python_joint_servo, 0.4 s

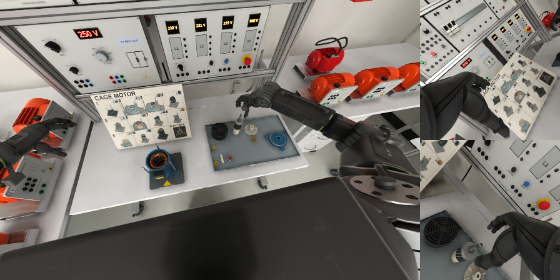R joints 41 57 -55 104 43 -57 38, 545 -262 198, 0 1 -100, 99 15 0, 58, tips 13 4 104, 20 75 105, 5 75 105, -8 34 56, -18 33 50. L joints -26 51 39 123 84 -54 -22, 429 381 337, 38 -18 -91, -82 38 -42, 81, tips 13 10 103, 18 -89 104, 3 -90 105, -11 -90 102, -24 -88 86. Torso joints 795. Base. Camera 118 -13 719, 49 -10 -86, -20 -98 0
right.servo_j([0.723, 0.990, -0.953, 1.809, 0.754, -0.996, 0.656])
right.gripper.move(0.058)
right.move_thumb(0.013, 0.004, 0.104)
right.move_index(0.020, 0.075, 0.105)
right.move_middle(0.005, 0.075, 0.105)
right.move_ring(-0.008, 0.034, 0.056)
right.move_little(-0.018, 0.033, 0.050)
left.servo_j([-0.462, 0.898, 0.688, 2.145, 1.469, -0.946, -0.381])
left.gripper.move(0.081)
left.move_thumb(0.013, 0.010, 0.103)
left.move_index(0.018, -0.089, 0.104)
left.move_middle(0.003, -0.090, 0.105)
left.move_ring(-0.011, -0.090, 0.102)
left.move_little(-0.024, -0.088, 0.086)
torso.move(0.795)
base.move(0.000, 0.000, 0.000)

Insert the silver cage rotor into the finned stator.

right.servo_j([0.645, 0.924, -1.002, 1.675, 0.654, -0.861, 0.662])
right.move_ring(-0.009, 0.033, 0.055)
right.move_little(-0.017, 0.033, 0.050)
left.servo_j([-0.462, 0.897, 0.688, 2.145, 1.468, -0.945, -0.382])
